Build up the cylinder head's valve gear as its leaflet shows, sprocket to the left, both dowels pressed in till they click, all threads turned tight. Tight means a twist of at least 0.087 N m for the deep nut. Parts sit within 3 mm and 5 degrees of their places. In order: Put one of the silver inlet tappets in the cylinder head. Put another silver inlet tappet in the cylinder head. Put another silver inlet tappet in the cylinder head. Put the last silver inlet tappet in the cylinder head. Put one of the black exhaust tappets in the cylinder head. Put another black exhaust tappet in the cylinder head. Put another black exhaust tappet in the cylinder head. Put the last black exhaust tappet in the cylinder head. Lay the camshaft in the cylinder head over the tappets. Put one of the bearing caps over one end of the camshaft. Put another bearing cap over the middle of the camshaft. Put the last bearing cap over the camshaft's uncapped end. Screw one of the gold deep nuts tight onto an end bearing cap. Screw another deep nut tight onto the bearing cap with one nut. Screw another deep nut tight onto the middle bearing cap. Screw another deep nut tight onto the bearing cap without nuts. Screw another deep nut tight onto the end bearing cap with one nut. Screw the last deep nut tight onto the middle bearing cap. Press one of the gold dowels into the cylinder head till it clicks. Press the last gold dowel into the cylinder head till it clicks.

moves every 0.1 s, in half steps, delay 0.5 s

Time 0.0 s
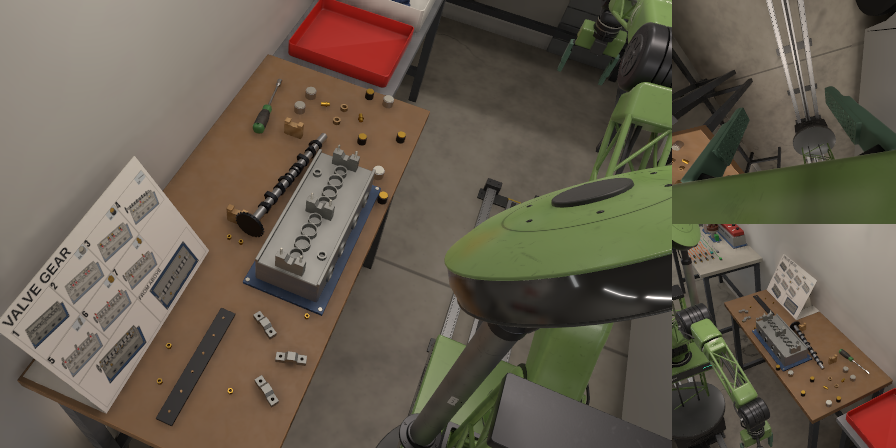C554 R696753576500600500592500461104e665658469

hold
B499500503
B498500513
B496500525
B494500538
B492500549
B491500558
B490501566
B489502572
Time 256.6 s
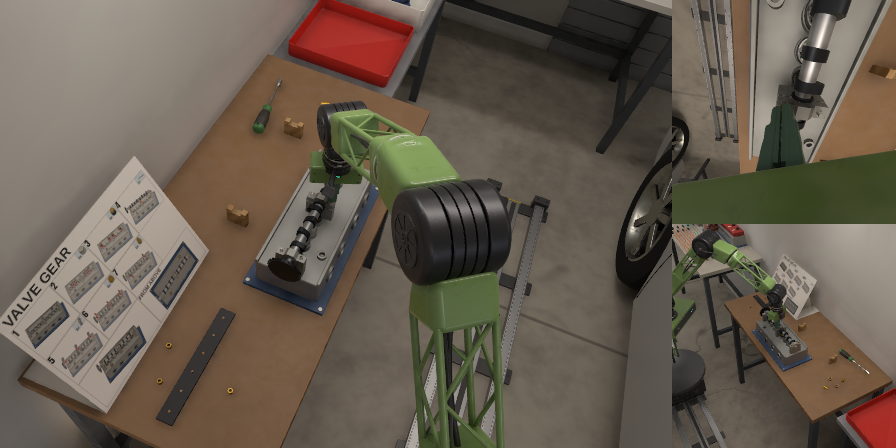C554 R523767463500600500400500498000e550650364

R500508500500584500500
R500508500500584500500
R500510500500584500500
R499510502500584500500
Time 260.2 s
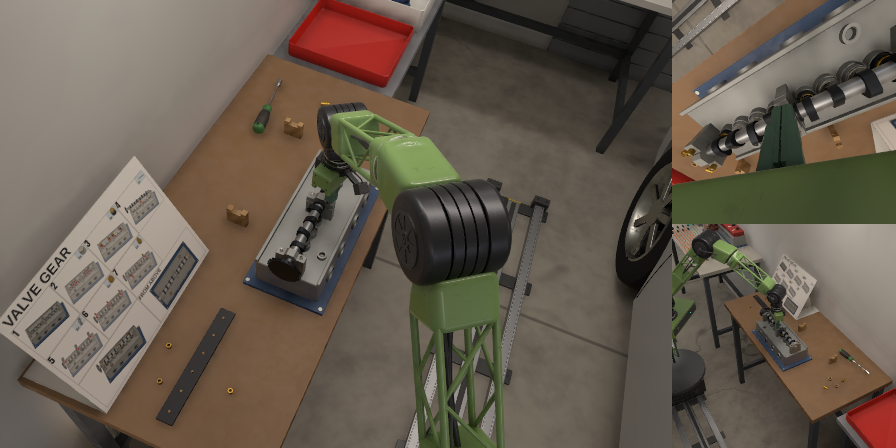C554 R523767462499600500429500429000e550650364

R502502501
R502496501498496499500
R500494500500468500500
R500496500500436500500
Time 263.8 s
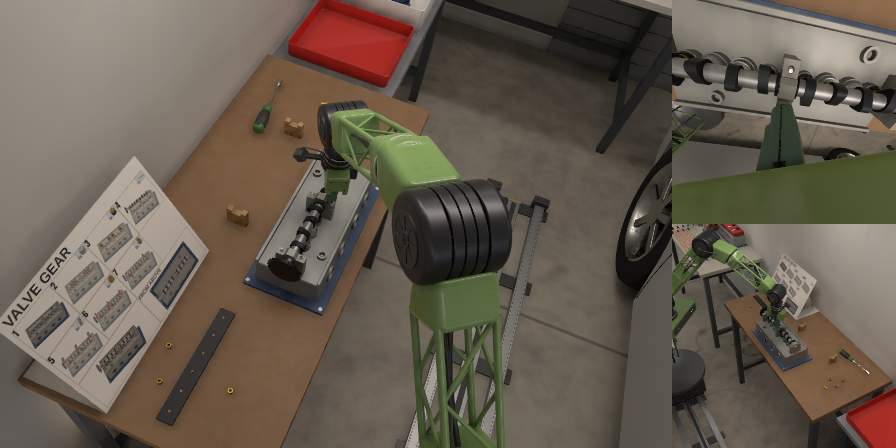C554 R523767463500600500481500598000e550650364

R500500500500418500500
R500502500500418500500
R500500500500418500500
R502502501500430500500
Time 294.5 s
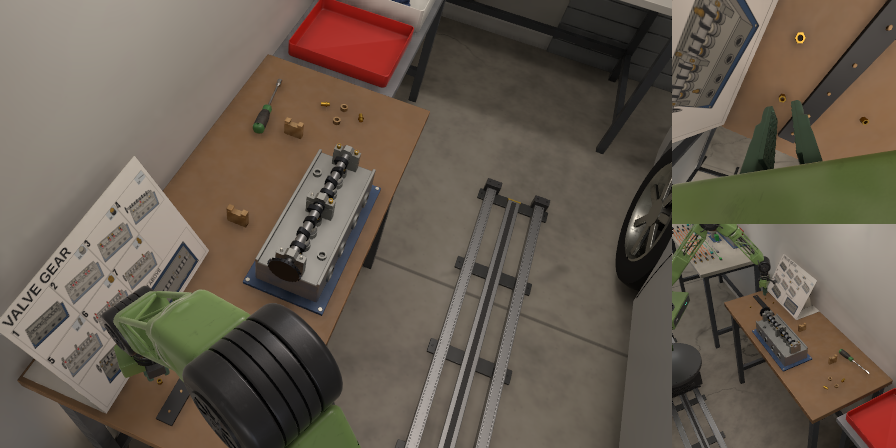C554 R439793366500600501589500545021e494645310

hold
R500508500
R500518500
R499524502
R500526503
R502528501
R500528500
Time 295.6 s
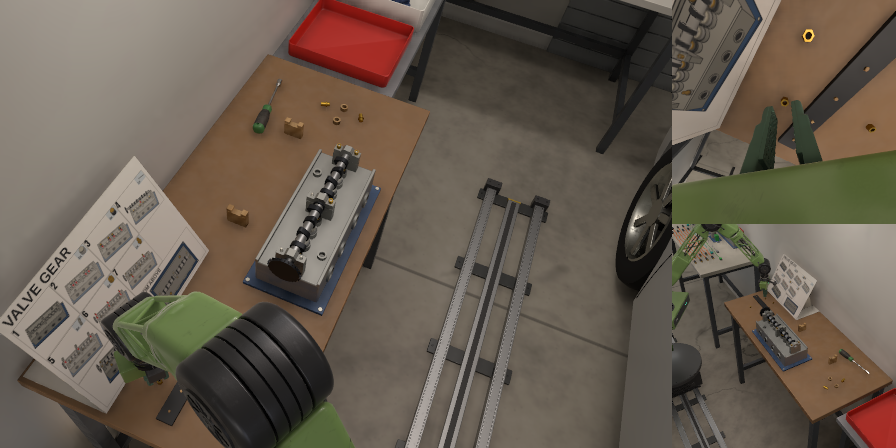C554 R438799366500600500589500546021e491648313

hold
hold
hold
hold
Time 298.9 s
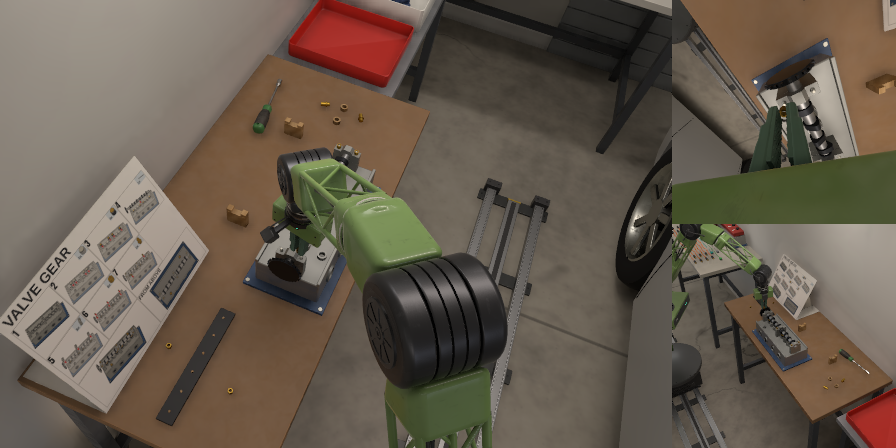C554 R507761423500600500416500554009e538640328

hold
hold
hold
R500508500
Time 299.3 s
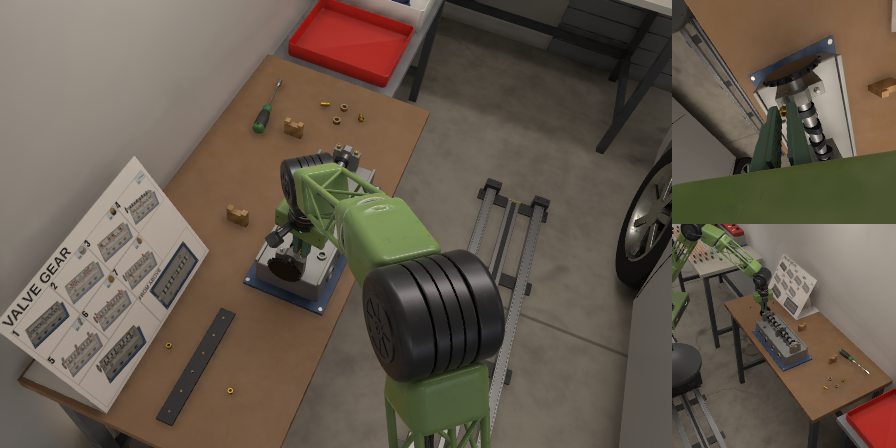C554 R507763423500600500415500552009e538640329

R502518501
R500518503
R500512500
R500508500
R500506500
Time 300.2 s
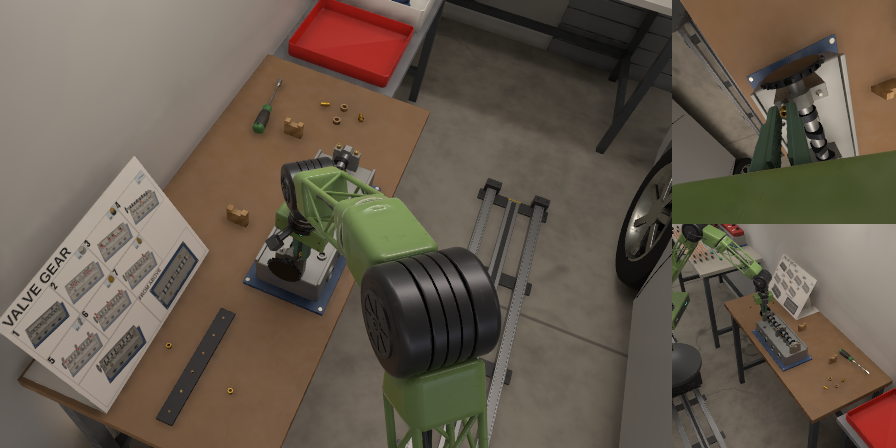C554 R507767423500600500415500552009e537642331

R500502500500568500500
R500502500500580500500
R500502500500582500500
R500502500500584500500
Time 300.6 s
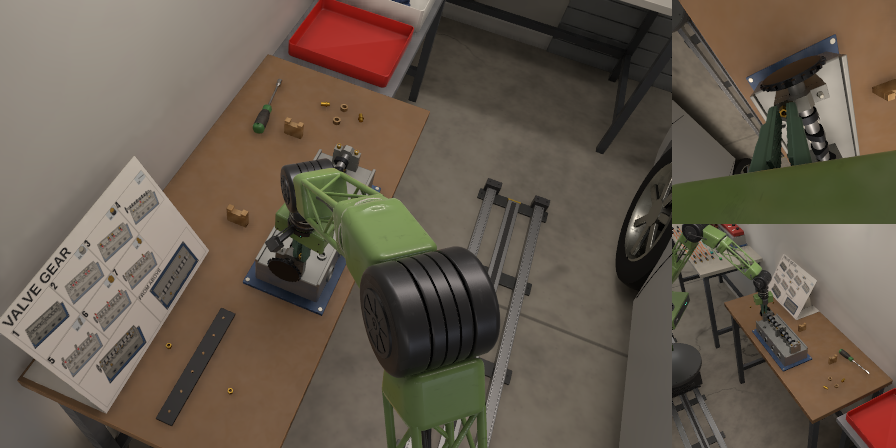C554 R507767424500600500415500552009e537642331

R500502500500584500500
R500502500500582500500
R500502500500582500500
R500502500500582500500
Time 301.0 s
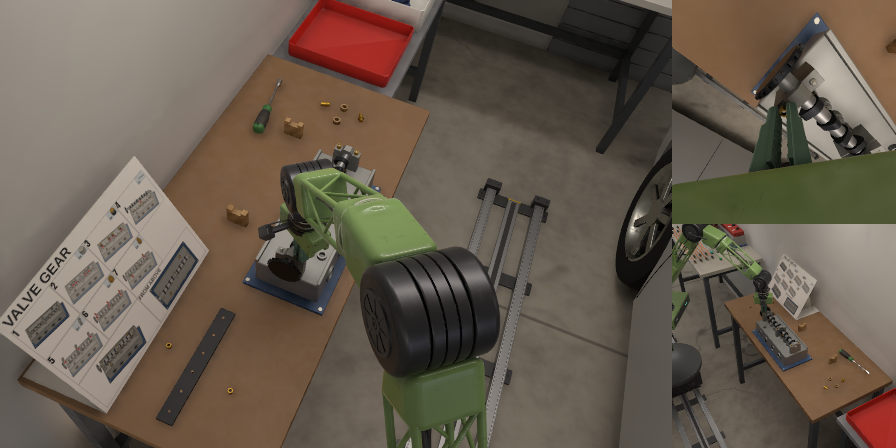C554 R507767424500600500455500589009e537642331

R500502500500582500500
R500502500500584500500
R500502500500584500500
R500502500500582500500
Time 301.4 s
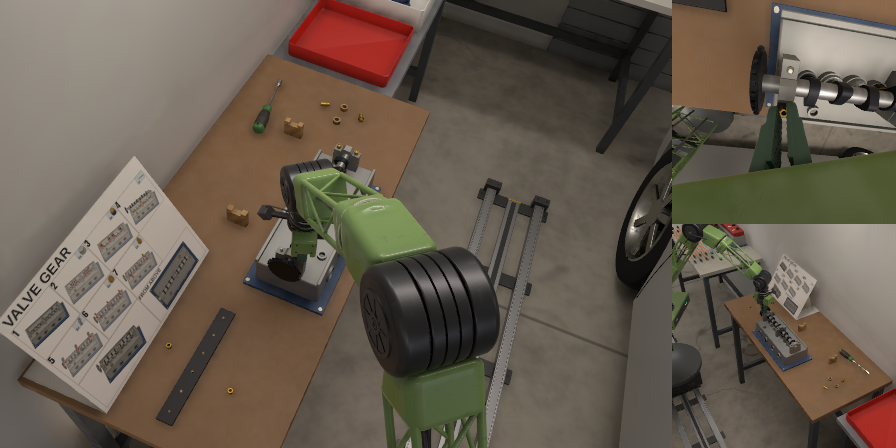C554 R507767424500600500515500599009e537642331

R500502500500582500500
R500502500500582500500
R500502500500584500500
R500502500500584500500
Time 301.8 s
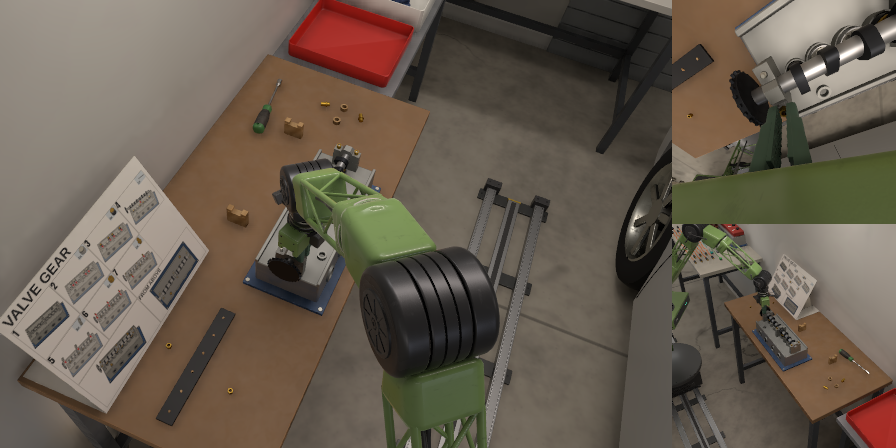C554 R507767424500600500575500566009e537642331

R500502500500582500500
R500500500500582500500
R500500500500582500500
R500500500500582500500
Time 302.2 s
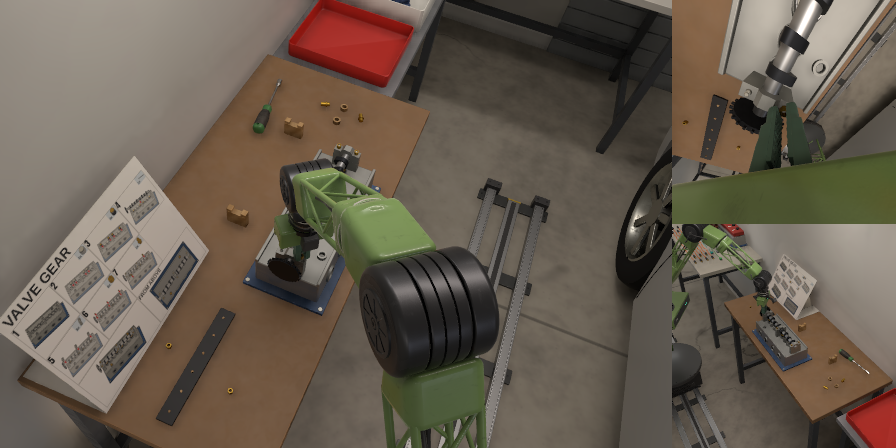C554 R507767424500600500598500519009e537642331

R500500500500582500500
R500500500500582500500
R500500500500582500500
R500500500500582500500
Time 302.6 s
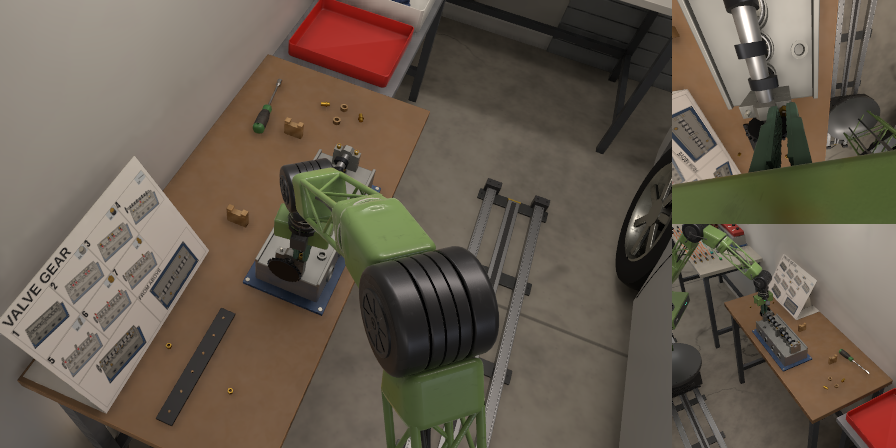C554 R507767423500600500591500458009e537642331

R500500500500580500500
R500500500500580500500
R500500500500582500500
R500500500500582500500
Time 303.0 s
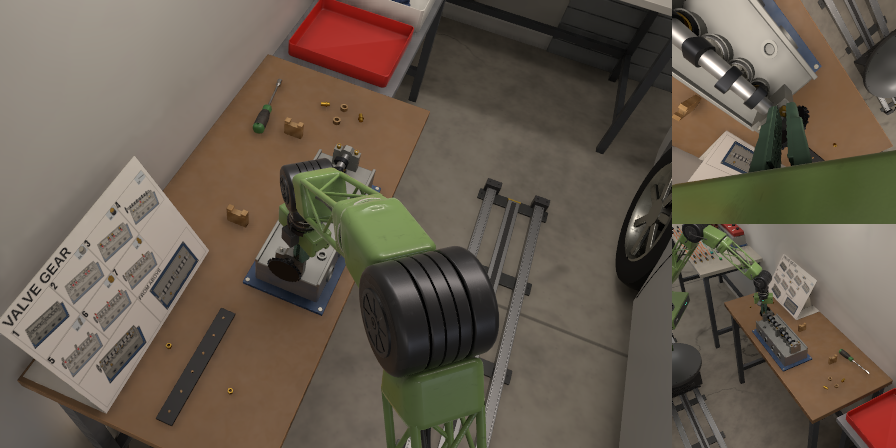C554 R507767423500600500550500413009e537642331

R500500500500582500500
R500500500500582500500
R500500500500580500500
R502500501500580500500
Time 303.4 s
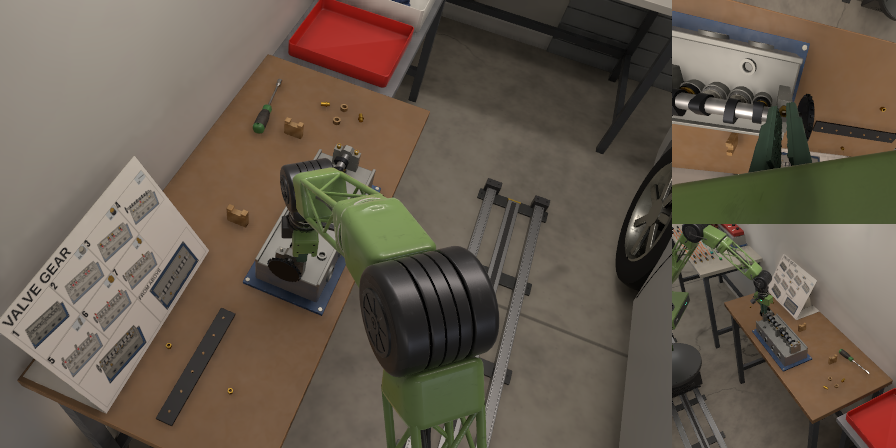C554 R507767423500600500490500400009e537642331

R502500501500572500510
R500498500500542500508
R500498500
hold
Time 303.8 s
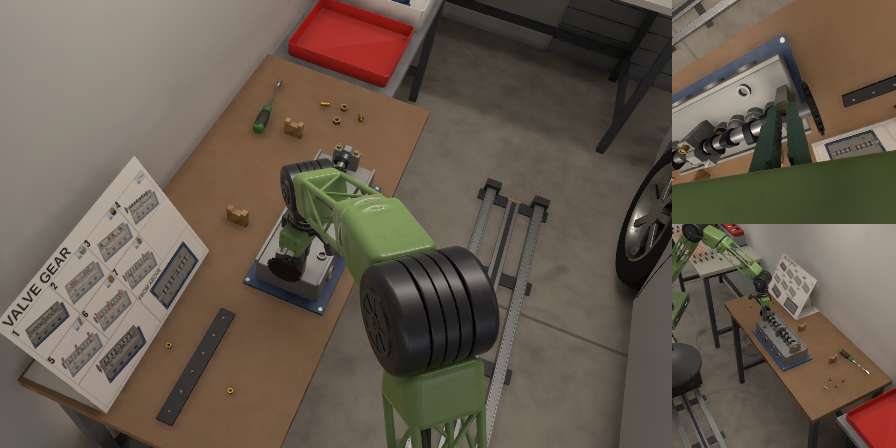C554 R507768423500600500435500424009e537642331

hold
hold
hold
R500494500
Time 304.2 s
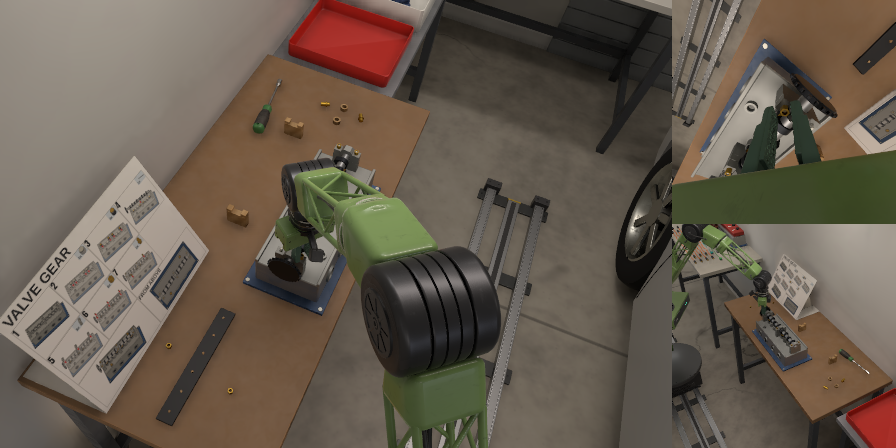C554 R508767424500600500413499450017e537642331

R500488500500494500500
R500490500500466500500
R500498500500436500500
R500502500500422500483
R500500500500418500500
R500500500500418500500
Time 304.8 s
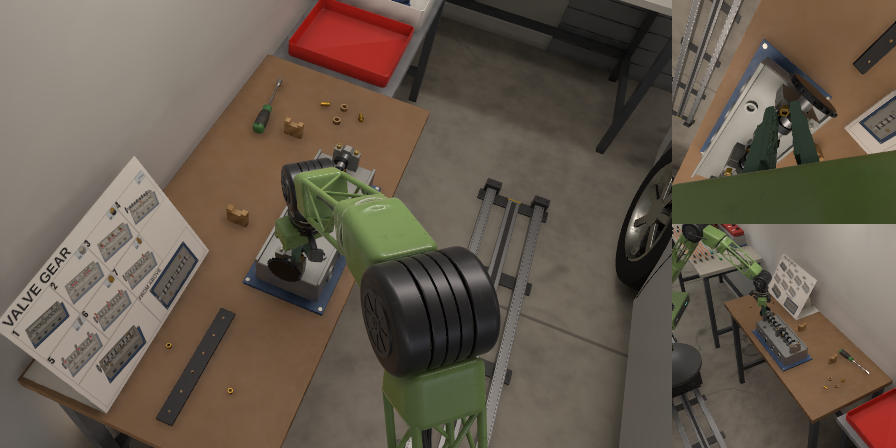C554 R508766424500600500414500449017e538641330

R500500500500418500500
R500500500500418500500
R499500502500418500500
R500500500500418500500
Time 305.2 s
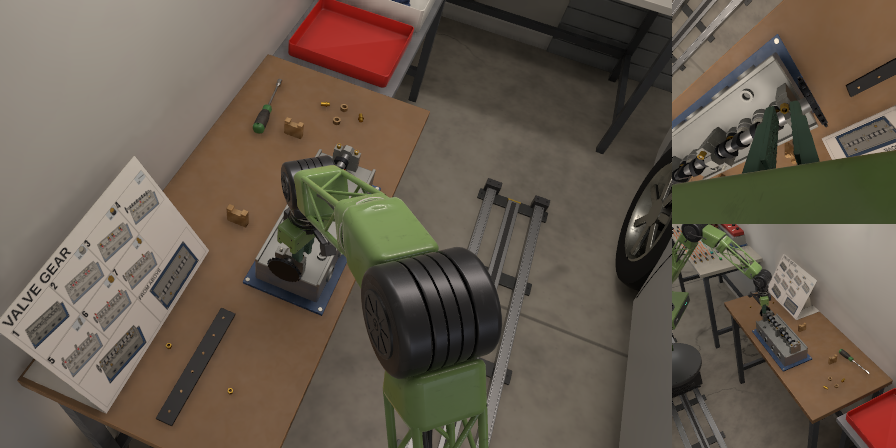C554 R508766424500600500446500416011e537641330

R500502500500418500500
R500500500502418501500
R500500500500418500500
R501500498500418500500
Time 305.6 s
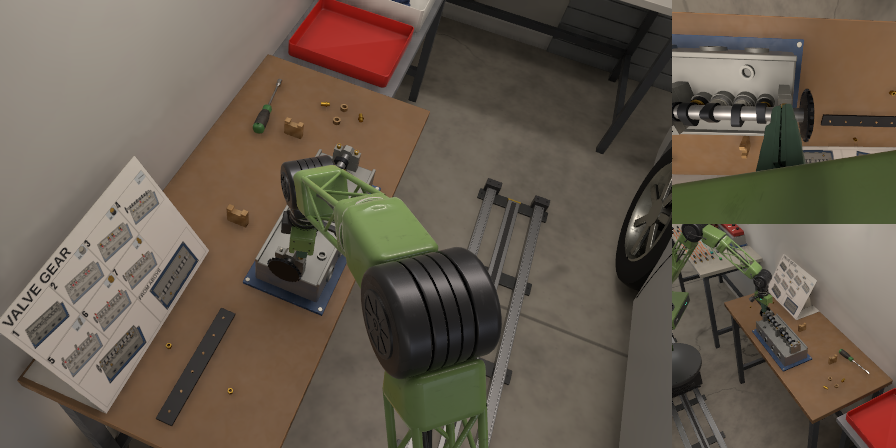C554 R508766424500600500506500400000e537641330

R498502499500418500500
R500500500500418500500
R500500500500418500500
R500502500500420500500
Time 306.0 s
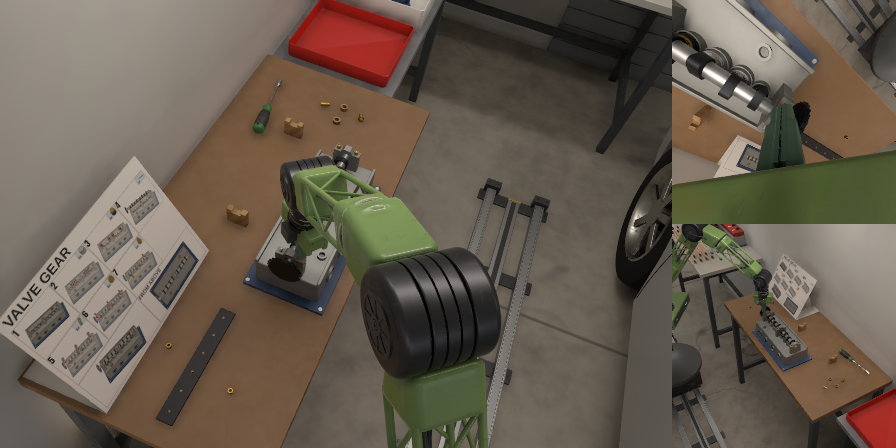C554 R507766424500600500563500422000e537641330

R500500500500420500500
R500500500500418500500
R500500500500418500500
R500500500500418500500
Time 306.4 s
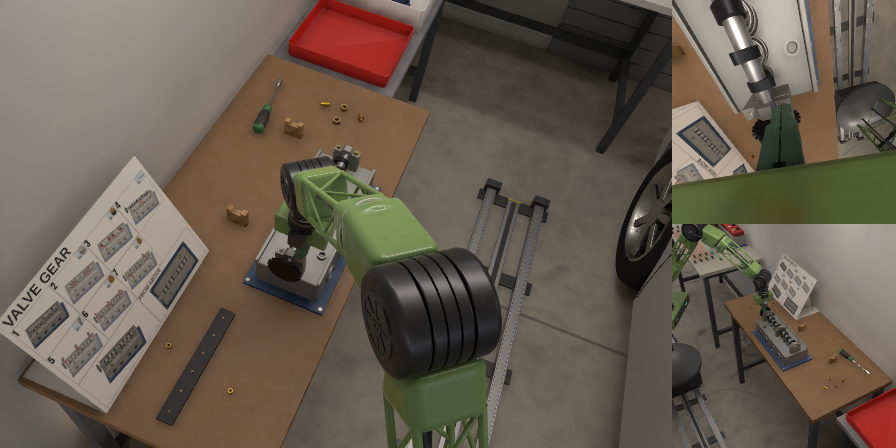C554 R507766424500600500596500473000e537641330

R500500500500418500500
R500500500500418500500
R500502500500418500500
R500502500500418500500
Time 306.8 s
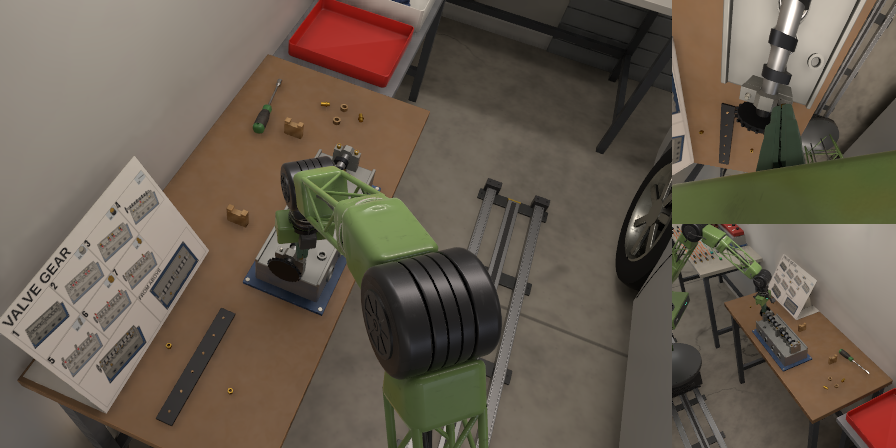C554 R507766424500600500594500534000e537641330

R500500500500418500500
R500500500500418500500
R500500500501418498500
R500500500501418498500
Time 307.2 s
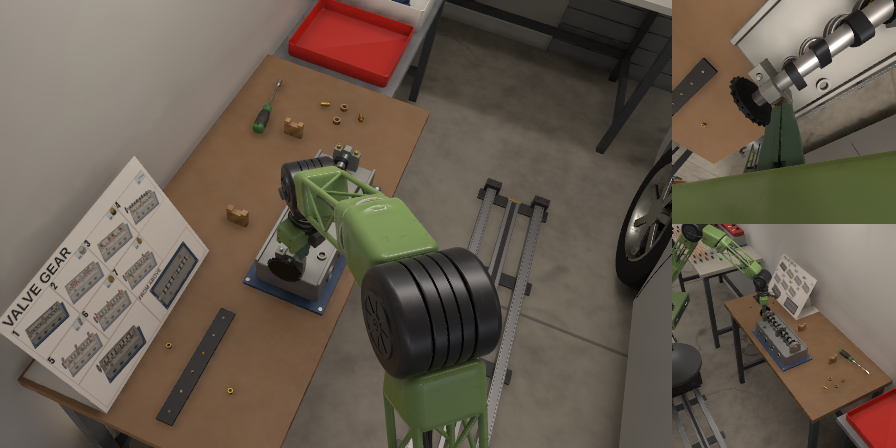C554 R507766424500600500550500586000e537641330

R500500500500418500500
R500500500500418500500
R500500500500420500500
R500500500500420500500
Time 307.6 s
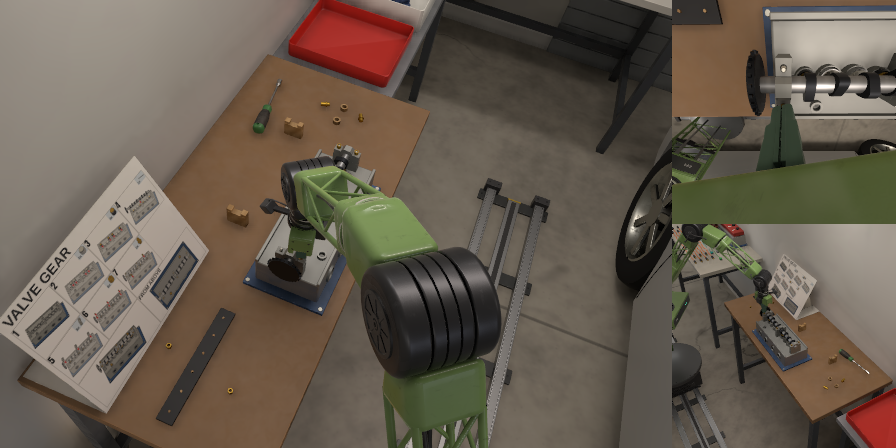C554 R507766424500600500498500600000e537641330

R502502501500418500500
R500502500500418500500
R500500500500418500500
R500500500500418500500
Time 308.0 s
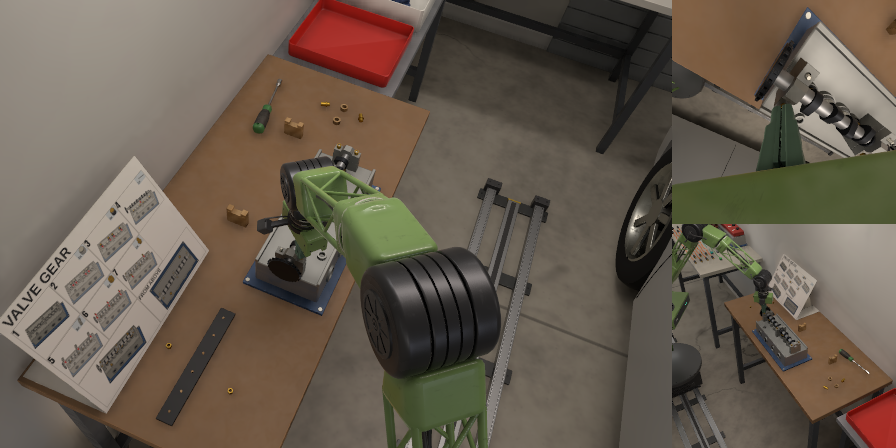C554 R507766424500600500441500580000e537641330

R500502500500428500500
R500506500500460500500
R500510500500498500500
R500506500500540500500
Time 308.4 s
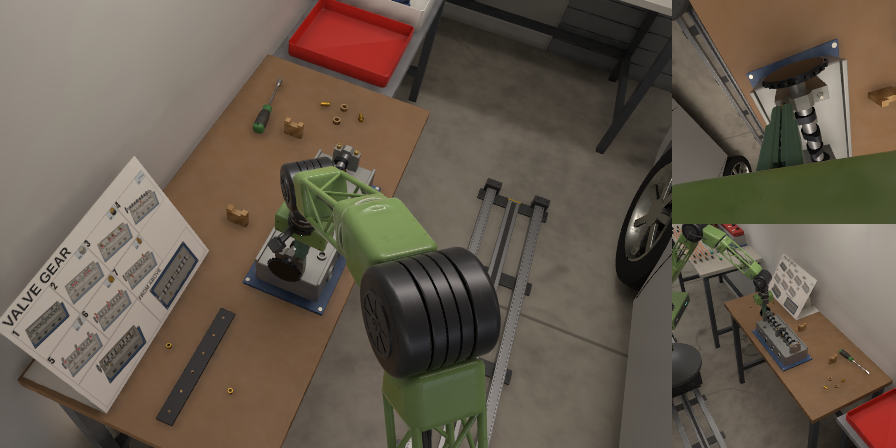C554 R507766424500600500405500531000e537642330

R500506500500570500500
R500506500500582500500
R500506500500584500500
R500506500500584500500
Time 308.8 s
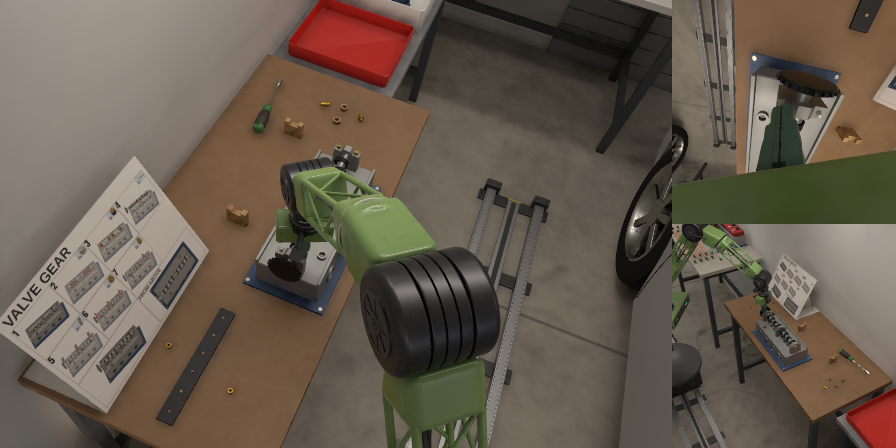C554 R507767424500600500400500491000e537642331

R500508500500584500500
R500508500500584500500
R500508500500584500500
R500508500499584502500
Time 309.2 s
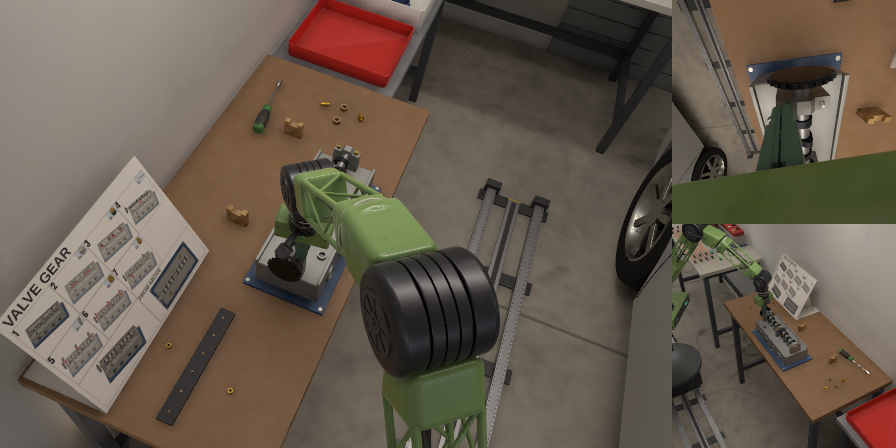C554 R508767424500600500408500540000e537642331

R500510500499584502500
R500510500498584499500
R499510502498584499500
R499510502500584500500
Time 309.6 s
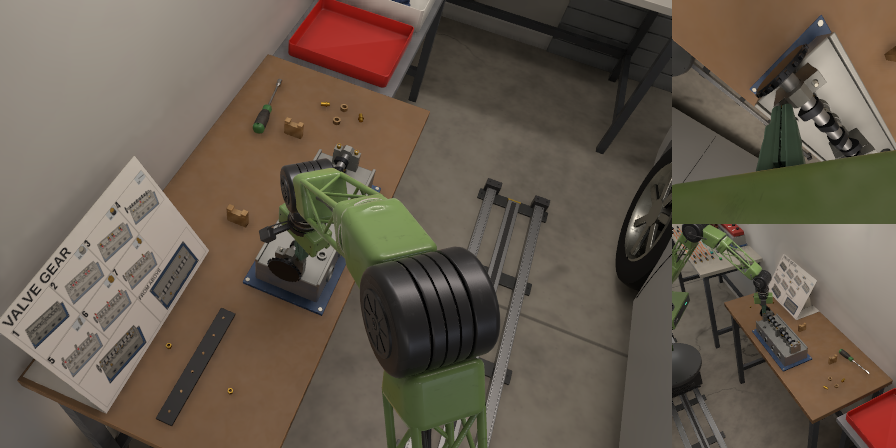C554 R508767424500600500449500586000e537642331

R499510502500584500500
R499510502500584500500
R499510502500584500500
R499510502500584500500
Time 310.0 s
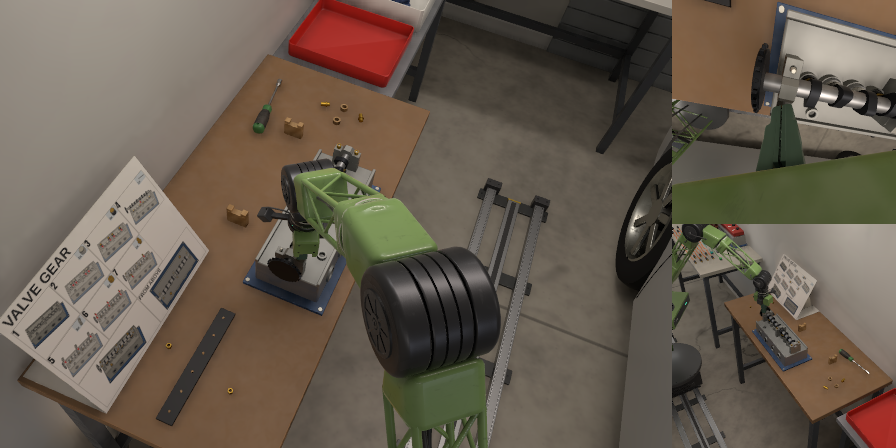C554 R508767423500600500508500600000e537642331

R499510502500584500500
R499510502500584500500
R499510502500584500500
R499510502500584500500
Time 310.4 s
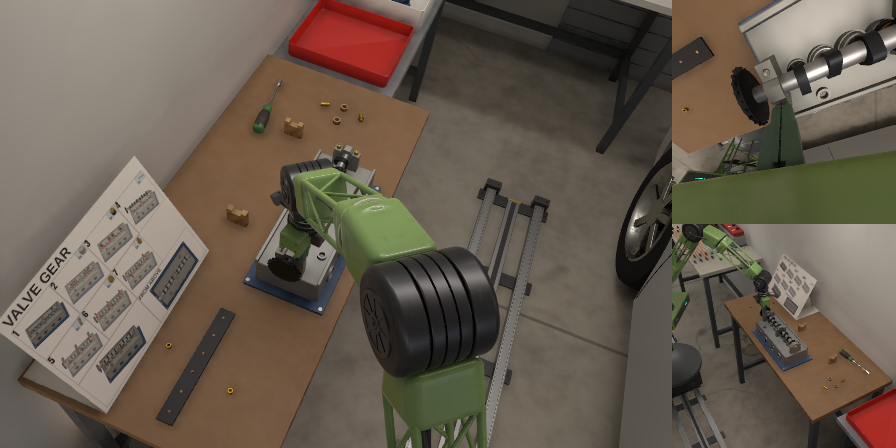C554 R507767423500600500565500576000e537642331

R500510503500584500500
R502510501500584500500
R502510501500584500500
R500510500500584500500
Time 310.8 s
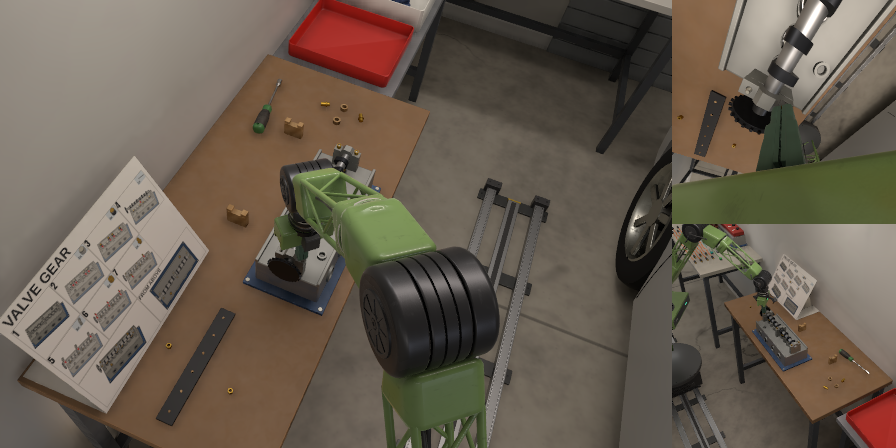C554 R507767423500600500599500517000e537642331

R500510500500584500500
R500510500500584500500
R502510501500584500500
R502510501500584500500
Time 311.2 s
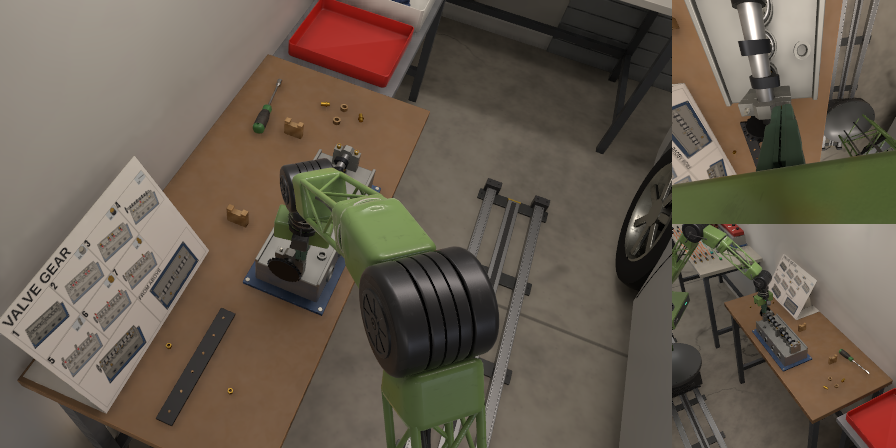C554 R507767423500600500593500464000e537642331

R502510501500584500500
R500510500500584500500
R500510500500584500500
R500510500498584499500
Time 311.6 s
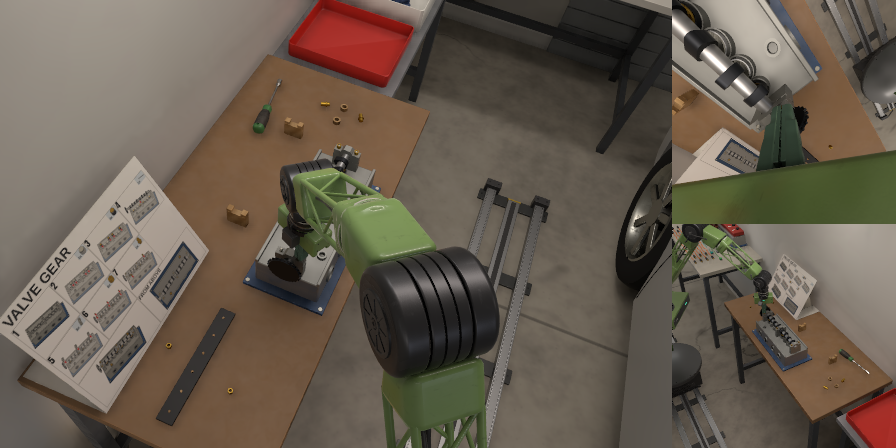C554 R507767423500600500555500416000e537642331

R500510500498584499500
R500510500500584500500
R500510500500584500500
R500510500500584500500
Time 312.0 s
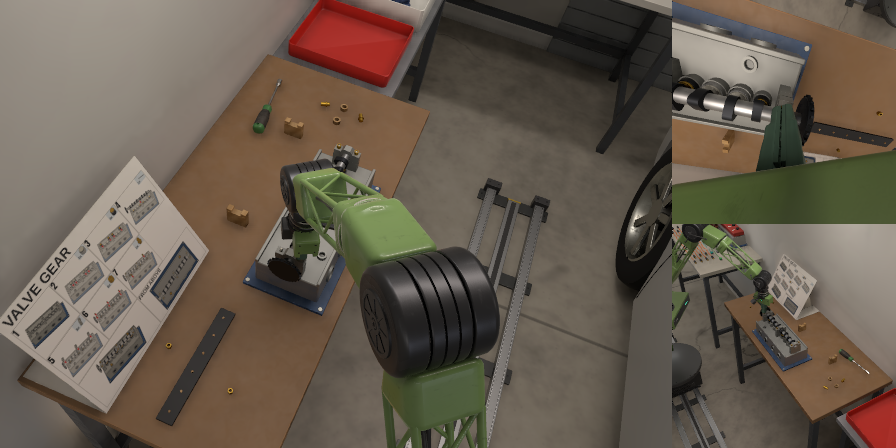C554 R507767424500600500496500400000e537642331

R500510500500568500500
R500510500500536500500
hold
hold
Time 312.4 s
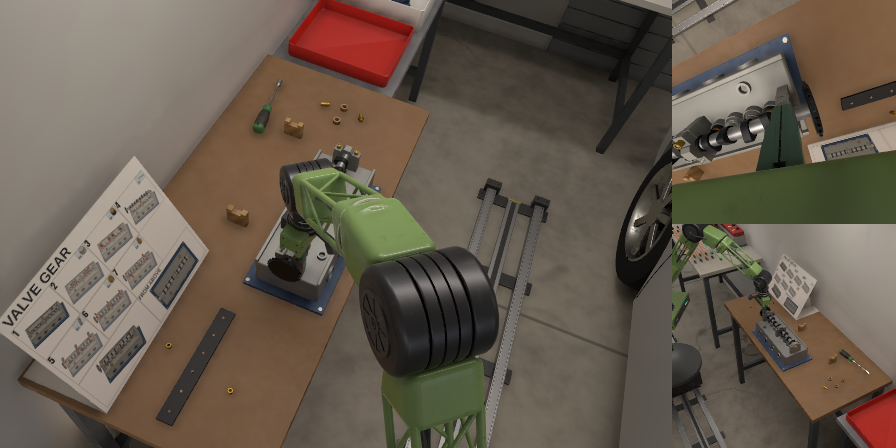C554 R507767424500600500439500421000e537642331

R500502500
R500496500500496500500
R500494500500466500500
R500496500500436500500
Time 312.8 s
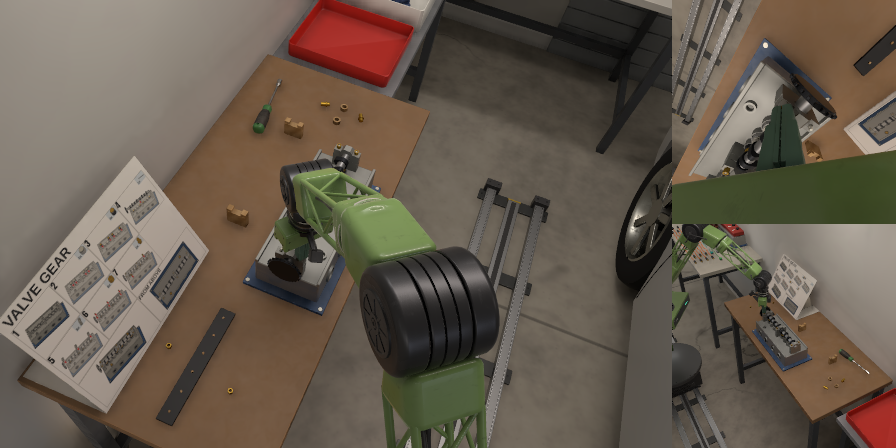C554 R507767424500600500414500450000e537642331

R500500500500422500500
R500500500500418500500
R500500500500418500500
R500500500500418500500
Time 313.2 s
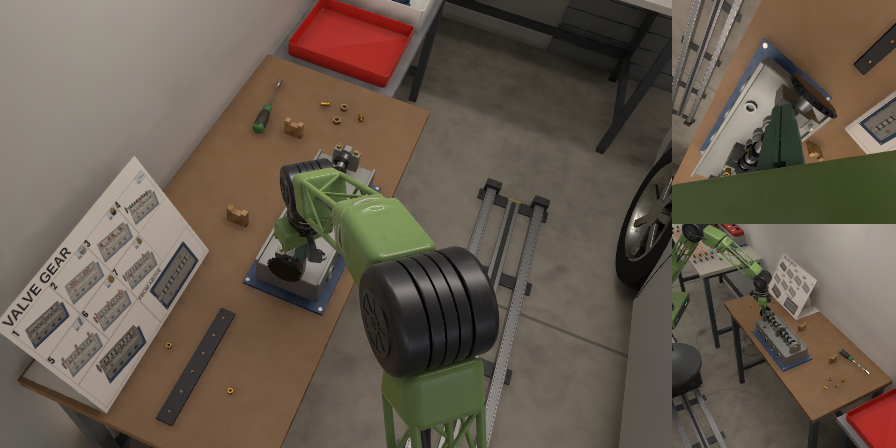C554 R507767424500600500416500446000e537642330

R500500500500418500500
R500500500500418500500
R500500500500418500500
R500500500500418500500
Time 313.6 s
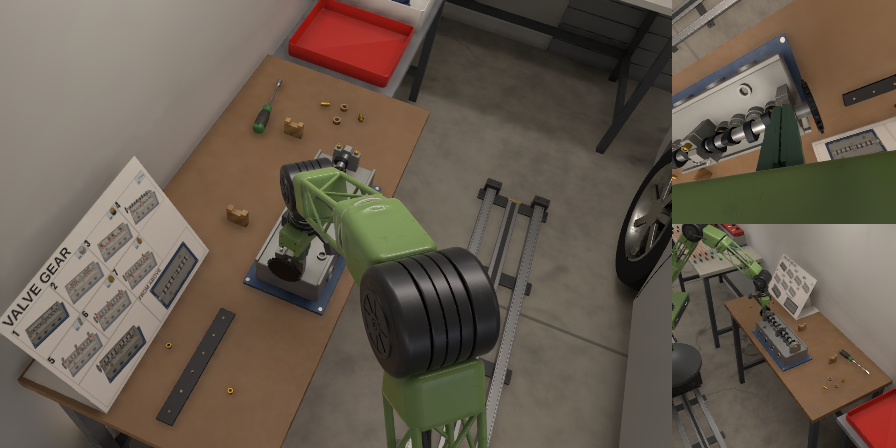C554 R507767424500600500460500408000e537642330

R500500500500418500500
R500500500500418500500
R500500500500418500500
R500500500500418500500
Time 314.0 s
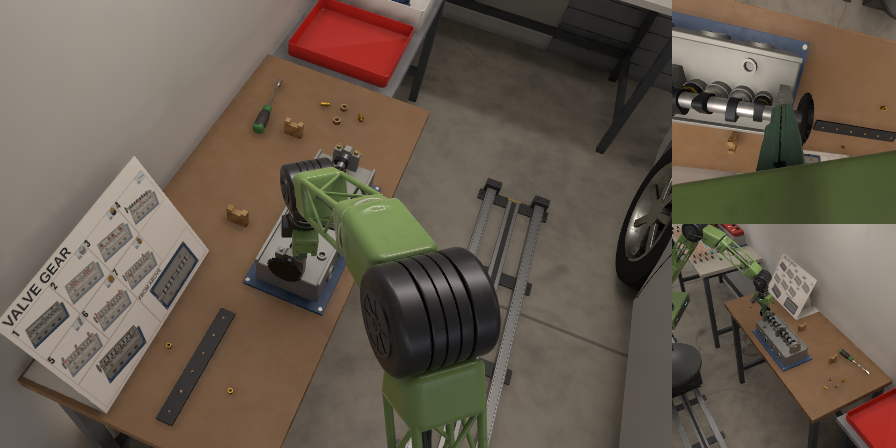C554 R507767424500600500521500402000e537641330

R500502500498418499500
R500502500498420499500
R500500500500420500500
R500498500500418500500
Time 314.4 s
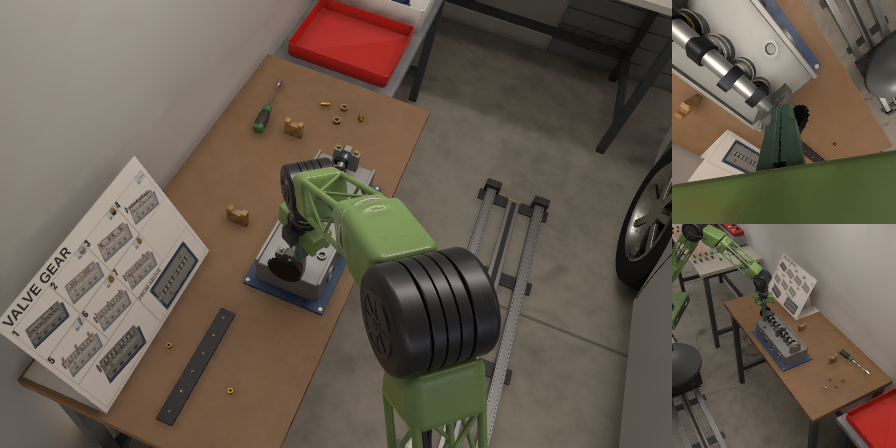C554 R507767424500600500574500433000e537641330

R500500500500418500500
R500502500500418500500
R501500498500418500500
R500500500500418500500
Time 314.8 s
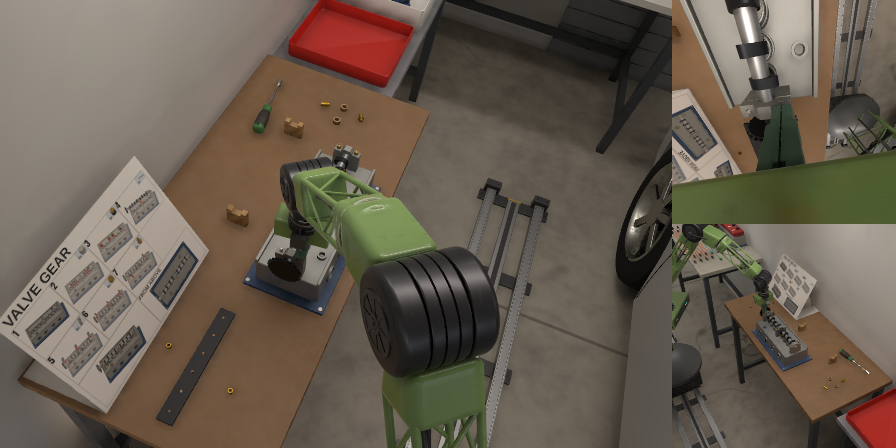C554 R507767424500600500599500488000e537642331

R500500500500418500500
R500500500500418500500
R500500500500418500500
R500500500500418500500
